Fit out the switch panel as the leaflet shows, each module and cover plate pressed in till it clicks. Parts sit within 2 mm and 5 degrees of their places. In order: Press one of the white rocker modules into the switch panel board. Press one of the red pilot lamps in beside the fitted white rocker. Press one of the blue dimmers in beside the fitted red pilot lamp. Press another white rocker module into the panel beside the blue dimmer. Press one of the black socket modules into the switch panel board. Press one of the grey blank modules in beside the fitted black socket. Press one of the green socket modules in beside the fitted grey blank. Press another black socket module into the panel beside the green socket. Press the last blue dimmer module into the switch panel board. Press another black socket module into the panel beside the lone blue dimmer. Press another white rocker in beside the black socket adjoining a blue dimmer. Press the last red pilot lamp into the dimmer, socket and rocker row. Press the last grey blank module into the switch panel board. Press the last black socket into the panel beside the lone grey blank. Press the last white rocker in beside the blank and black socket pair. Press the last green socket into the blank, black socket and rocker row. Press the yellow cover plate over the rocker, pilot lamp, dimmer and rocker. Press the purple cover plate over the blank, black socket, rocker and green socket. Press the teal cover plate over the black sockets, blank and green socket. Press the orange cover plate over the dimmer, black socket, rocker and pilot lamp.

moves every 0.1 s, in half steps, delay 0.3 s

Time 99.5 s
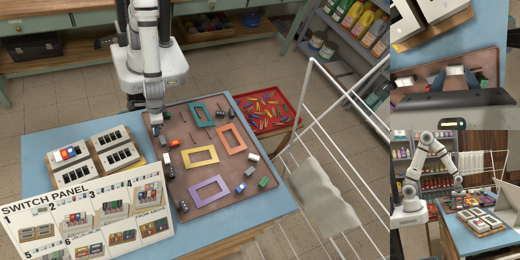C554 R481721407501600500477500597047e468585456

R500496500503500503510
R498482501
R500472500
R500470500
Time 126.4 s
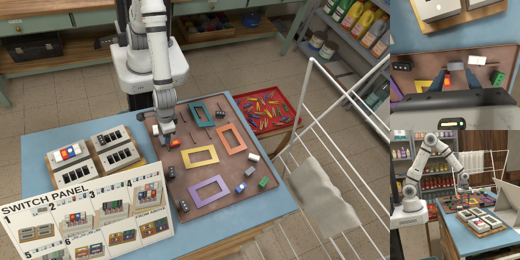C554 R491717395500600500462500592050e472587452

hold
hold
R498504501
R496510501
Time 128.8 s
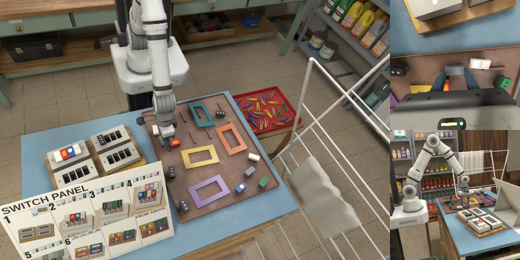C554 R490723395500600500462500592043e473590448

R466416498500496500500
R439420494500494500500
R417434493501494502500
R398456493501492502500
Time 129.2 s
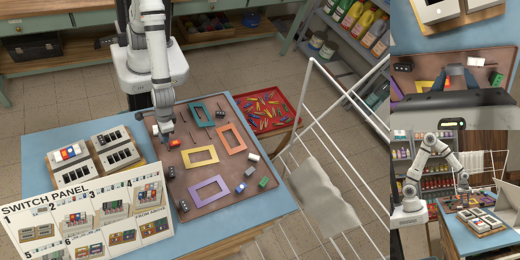C554 R489714395500600500461500592043e471586454

R390476492500490503500
R386492490500490503500
R386500490501490502500
R390508492500492500500
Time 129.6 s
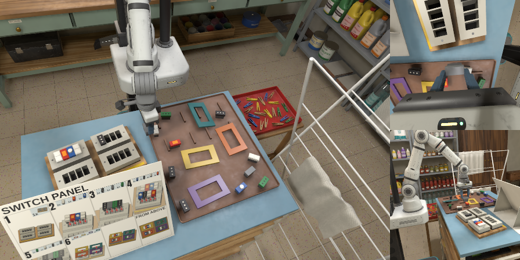C554 R472700393501600500457500590043e462581464

R398512493500492500500
R423518493500494503500
R448524495500496503500
R475522498
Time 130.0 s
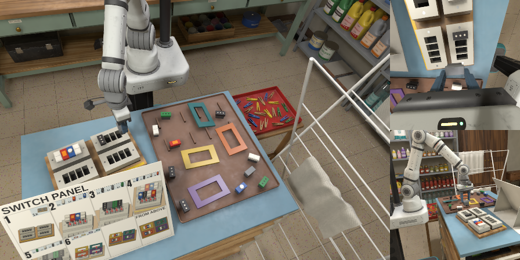C554 R449699392501600500451500587043e454581463

R492516499
R500512500
R502510499
R500506500
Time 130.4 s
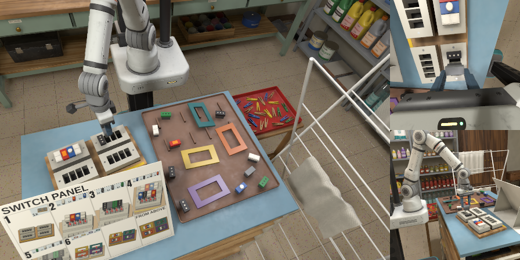C554 R436703391500600501448500585043e450583459

R500504500
hold
hold
hold
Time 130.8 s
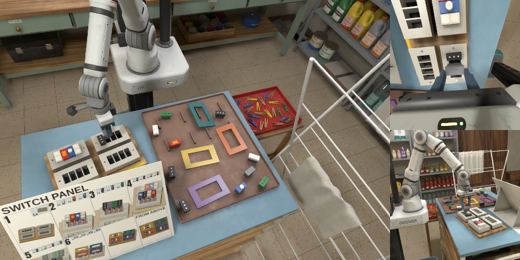C554 R436706391500600500448500585043e449584458

R500512500
R500524500
R500530500
R498528501
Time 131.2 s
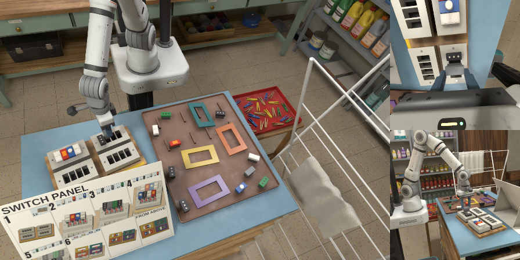C554 R436706391500600500448500585043e449584458

R498532501
R500536500
R501540502
R501540502
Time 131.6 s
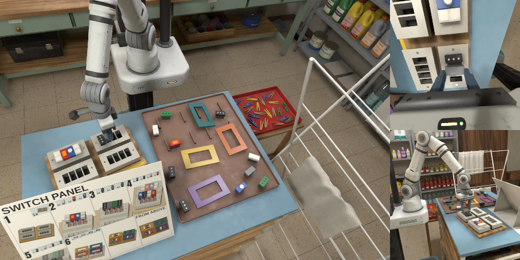C554 R436712391500600500448500585043e449585454

R500532503502498499500
hold
hold
R501512502
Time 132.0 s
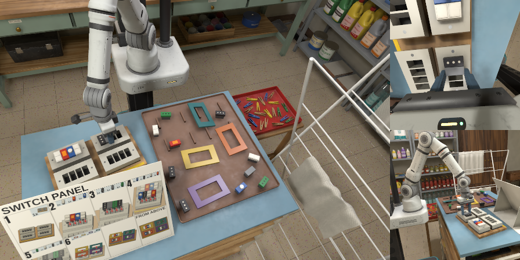C554 R436718391500600499448500585044e448588450

R501500502
R501498502
hold
hold
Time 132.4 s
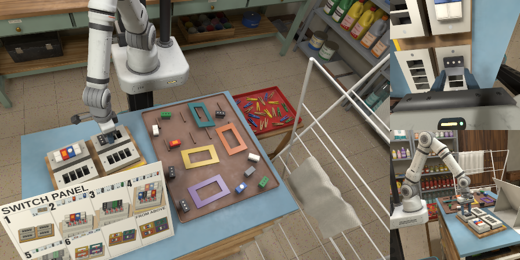C554 R436718391500600500448500585043e448588450

R501498502502500499511
hold
hold
hold
R500498500
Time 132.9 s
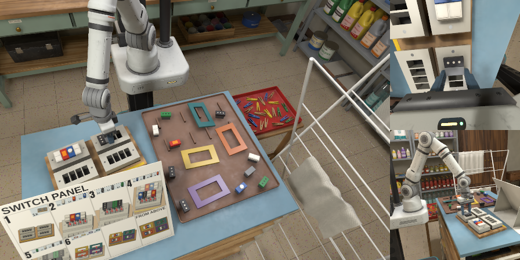C554 R436718391501600500447500585043e448588450

hold
R501488502
R507468505500496500500
R517454514500488500500
R535452528500478500500
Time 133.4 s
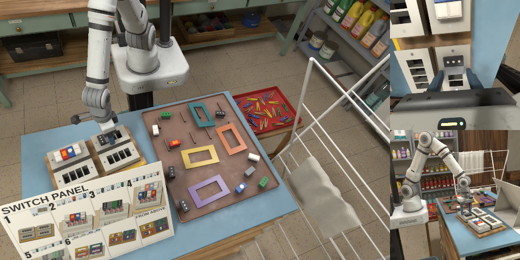C554 R436717391501600501447500585054e448588450

R550460536501470502503
R558472542501466502500
R561484543502464499500
R562492544502462499500
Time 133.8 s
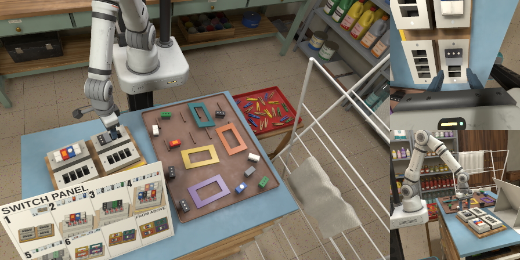C554 R440709394501600501440500580054e450584458

R562498544502462499500
R562500547502462499500
R560502546502462499500
R560504546502462499500
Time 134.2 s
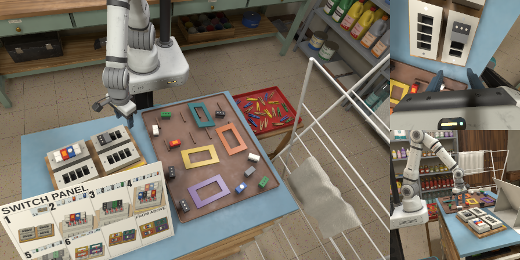C554 R451705402500600501424499565057e456580467

R562504544502464499500
R562504544502464499500
R560506546502462499500
R560510546502462499500
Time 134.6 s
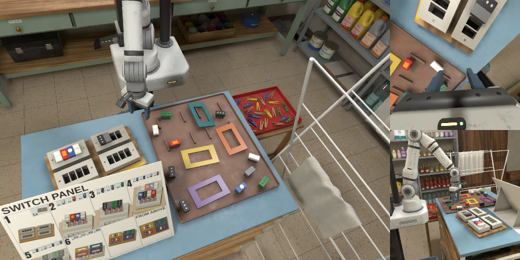C554 R466705412499600502407499538057e460578474

R559516544503464497500
R557524541503466497500
R545532530502474499500
R528538520502484499500
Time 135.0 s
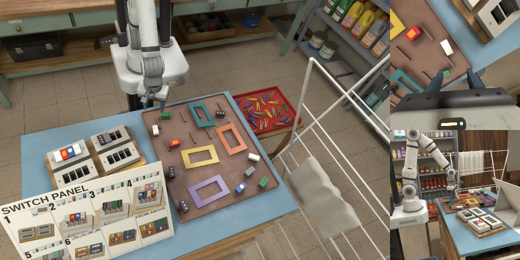C554 R479707422499600502401499511057e463577478

R513534509500492497500
R505524503
R501514502
R498510501500500500500
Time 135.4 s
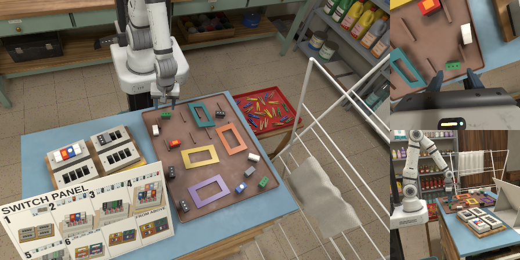C554 R489713429499600504400499491057e468578475

hold
R500504500
hold
R500502500
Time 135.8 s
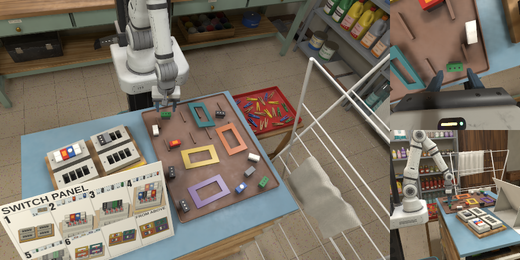C554 R489717429500600503401500490057e470579471

hold
hold
hold
R502512499
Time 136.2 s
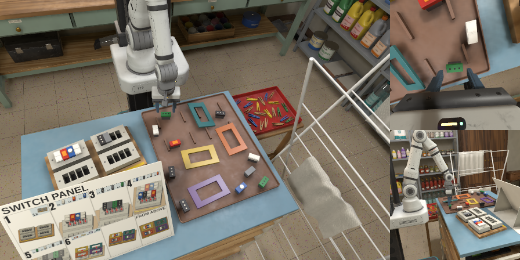C554 R489718429500600504401500490057e470579471

R502524496
R502526496
R499518498
R498510501
hold
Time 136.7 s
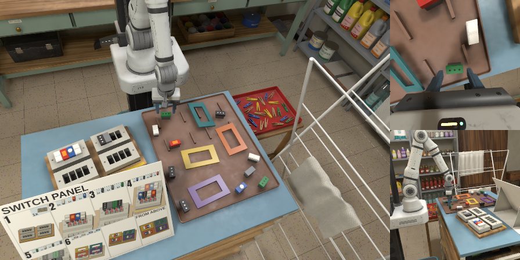C554 R490721429500600504401500490057e471580468

hold
hold
R500498500500498500477
hold
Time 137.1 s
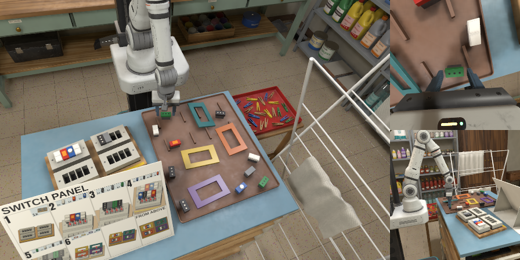C554 R490723429500600504401500490057e472581465

R500500500
hold
hold
hold
R500496500
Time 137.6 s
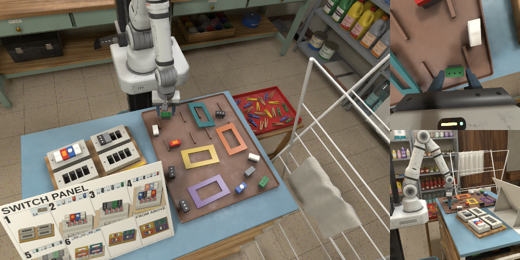C554 R490723429500600504401500489047e472581465

R500478500500502500500
R496454498500504500500
R485430489500510500500
R473418481500516500500
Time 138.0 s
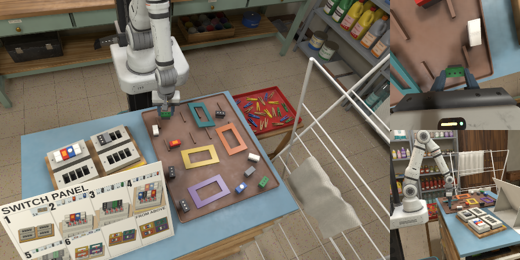C554 R490723429500600504401500489043e472581466

R458424470501526502500
R449440462501534502500
R444460456500538500500
R441474456498538501500
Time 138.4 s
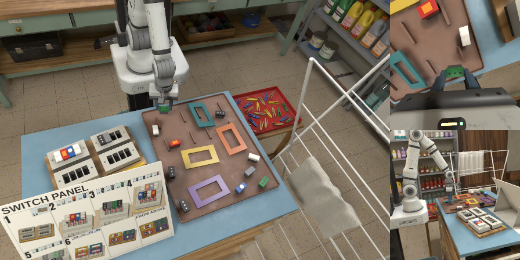C554 R487710426500600503400500496043e466577478

R439486457500540503500
R441494456501540502500
R441500456500538500500
R439500457498538501500
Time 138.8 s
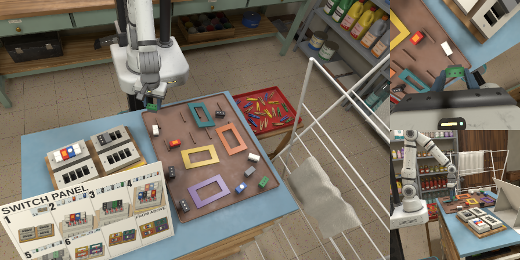C554 R475700418501600503402500522043e461576482

R439500457498540501500
R442502458500540500500
R441504456500538500500
R441504456500538500500
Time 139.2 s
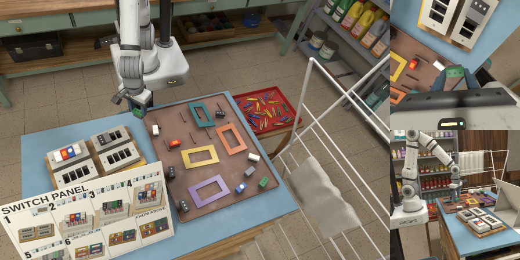C554 R464699410502600504411500546043e458577476

R443506459498536501500
R449510462500534503500
R458514470501526502500
R470518478500518500500
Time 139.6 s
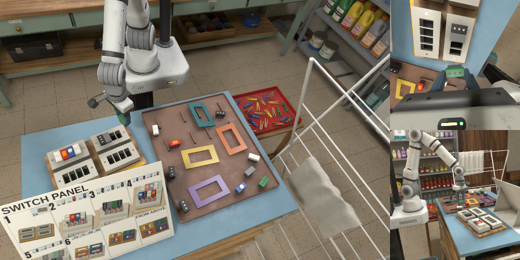C554 R451700401503600503428500569043e454579468

R485518489500510500500
R496516498
R500510500
R501508502
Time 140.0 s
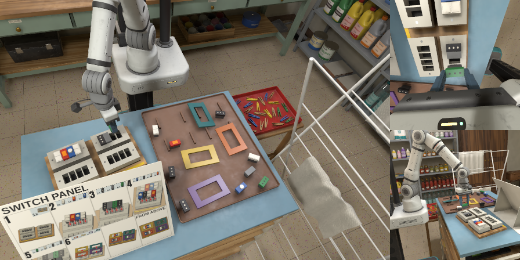C554 R440703393503600503446500584043e451582461

R501506502
R500504500
R500502500
hold
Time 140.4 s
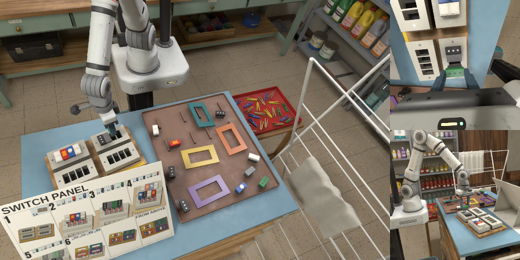C554 R440705393503600503448499585043e450583459

hold
R500510500498500501500
R498520501
R498526501497500500500
